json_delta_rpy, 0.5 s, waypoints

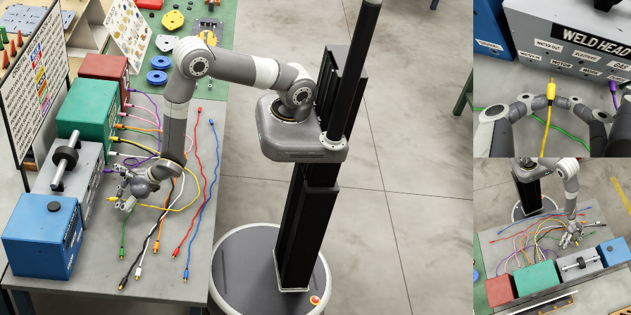R 648 109 72, 68 -10 -73, 1 -99 15, 8, tips 0 -19 158, 30 126 156, 0 12 161, -30 125 156. Base. Camera 465 1417 1490, -13 -73 -67, -99 8 9

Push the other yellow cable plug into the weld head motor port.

{"arm": {"position": {"x": 39.0, "y": -17.1, "z": -34.7}, "rotation": {"roll": 0.3, "pitch": 3.7, "yaw": -8.5}, "grip": 0.00, "thumb": {"thumb_x": 0.0, "thumb_y": 14.9, "thumb_z": -8.7}, "index": {"index_x": 0.0, "index_y": 0.4, "index_z": 0.0}, "middle": {"middle_x": 0.0, "middle_y": -23.8, "middle_z": -16.1}, "ring": {"ring_x": 0.0, "ring_y": 0.7, "ring_z": -0.6}}, "base": {"forward": 0.1, "left": 0.0, "turn_left": 0.0}}
